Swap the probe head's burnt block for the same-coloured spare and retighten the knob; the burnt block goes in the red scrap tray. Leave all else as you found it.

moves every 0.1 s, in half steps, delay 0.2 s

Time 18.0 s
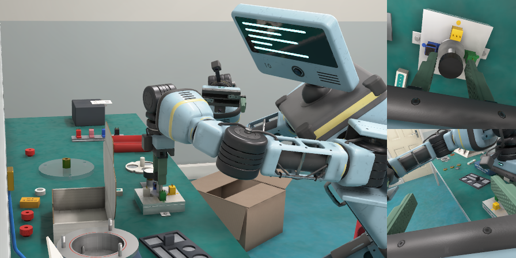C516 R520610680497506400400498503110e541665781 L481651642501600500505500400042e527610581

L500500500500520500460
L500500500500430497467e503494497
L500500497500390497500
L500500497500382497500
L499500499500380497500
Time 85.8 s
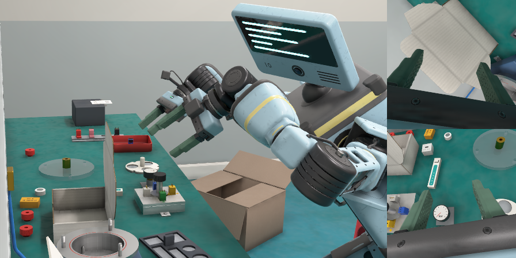C516 R467629687427559466457500590060e525623776 L485613610425564513531552420080e563606540

hold
hold
hold
hold
hold
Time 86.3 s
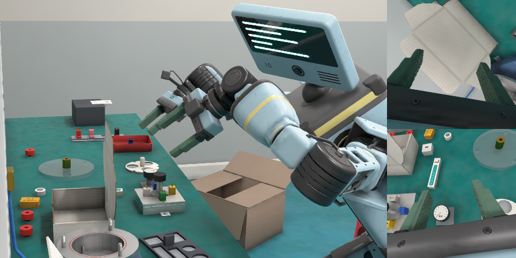C516 R467629687427559466457500590060e525623776 L485613610425564513531552420080e563606540

hold
hold
hold
hold
hold
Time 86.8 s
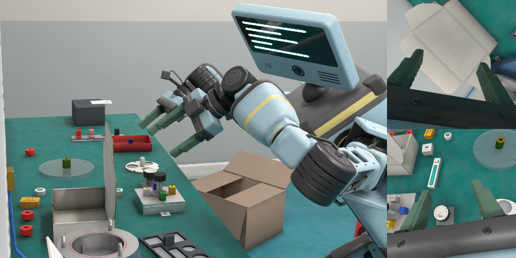C516 R467629687427559466457500590060e525623776 L485613610425564513531552420080e563606540

done
